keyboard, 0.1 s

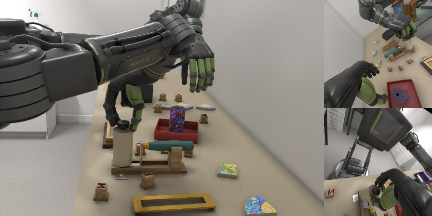R -68 241 644, -1 100 0, -82 -1 57, 35, tips 15 22 124, 23 71 126, 6 71 126, -10 40 66, -22 39 59. L 88 192 846, -1 100 0, -26 0 96, 64, tips 15 -7 124, 21 -86 126, 4 -86 125, -13 -87 121, -28 -89 109. Base. Camera 358, 2 30 95, 100 -6 0

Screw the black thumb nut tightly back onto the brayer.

R> q11 L> x1
